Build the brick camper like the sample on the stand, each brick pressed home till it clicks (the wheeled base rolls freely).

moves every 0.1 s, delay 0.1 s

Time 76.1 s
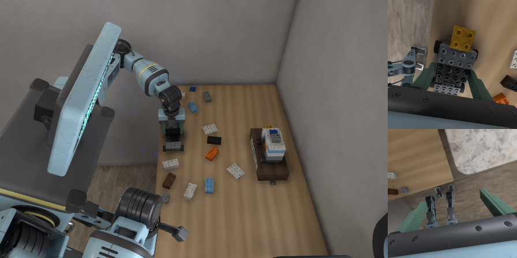C548 R472695323499600500493500400110e441654254 L476755475500600500600500504073e420684526

hold
L500498500
L500489500
L500481497500498500500
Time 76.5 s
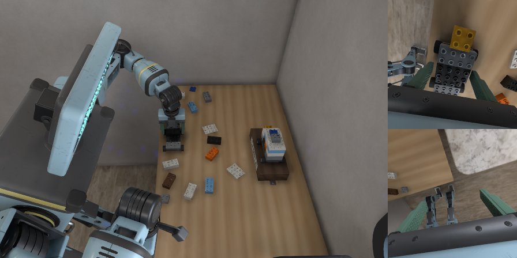C548 R472695323499600500493500400110e441653254 L476755475500600500600500504077e420684526

L499481482500489500500
L499485466500480500500
L499493455500475500500e539494489
L499500449500473500500e547495483
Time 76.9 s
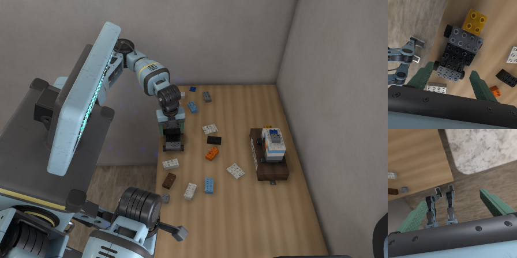C548 R472695323499600500493500400110e441653254 L476747465500600500597500525077e425683525

L499503447501473500500
L498506446500473501503
L498508446500473500500
L498510447500473500500
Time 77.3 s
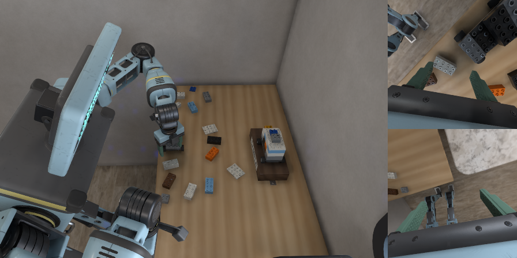C548 R472695323499600500493500400110e441654254 L476749442500600500579500561080e447682515

L499511450499472500500e544505460
L499513456499473500500
L499512468500477499500
L499511479500483500500
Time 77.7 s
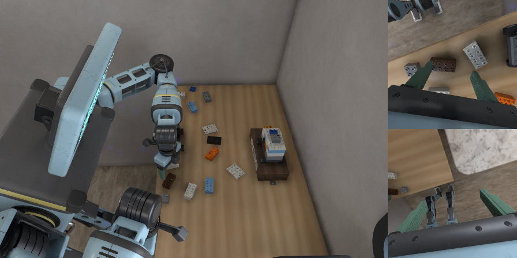C548 R472695323499600500493500400110e441654254 L475754421500600500550500587080e467685498

L500507490499490500500
hold
hold
hold
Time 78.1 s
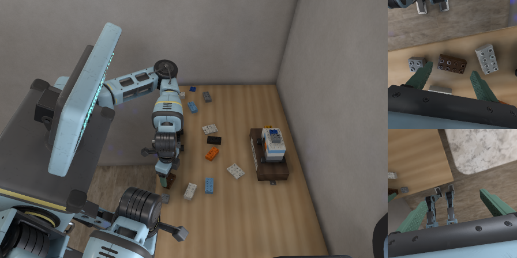C548 R472695323499600500493500400110e441654254 L475757417500600500538500592080e471688493

L500507500500501500500
L499513499
L499516499
L500516500
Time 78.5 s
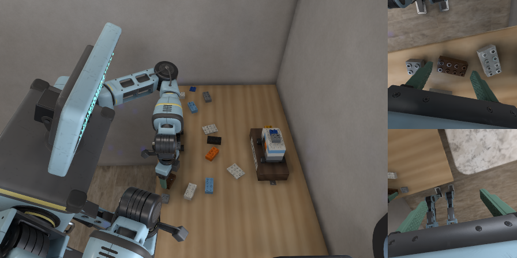C548 R472695323499600500493500400110e441654254 L475760417500600500539501592080e471689493

L500512500
L500506500500500499460
L500502500501500499460
L500500500500500500460
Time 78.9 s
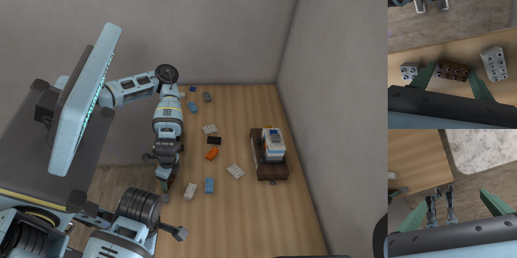C548 R472695323499600500493500400110e441654254 L475765417500600500539500592065e471692492

L500500500500500500490
L500499501500500500490
L500493500500500500490
L500484502500502500500
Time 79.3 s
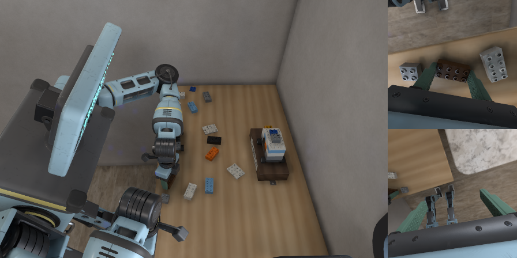C548 R472695323499600500493500400110e441654254 L475764417500600500539500592063e471692492

L500477511500511500500e493482512
L501473522500520501500
L501476534500525501500
L501482542500527500500
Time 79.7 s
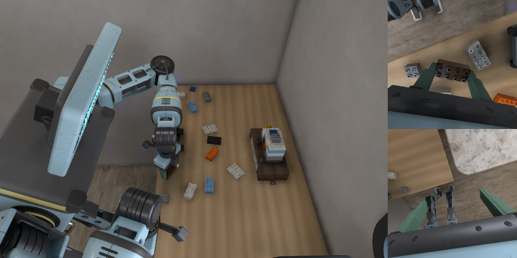C548 R472695323499600500493500400110e441654254 L475754424500600500557500582063e467686498

L502486546500527500500
L503489547500527500500
L502492547500527500500e454494531
L502494547500527500500
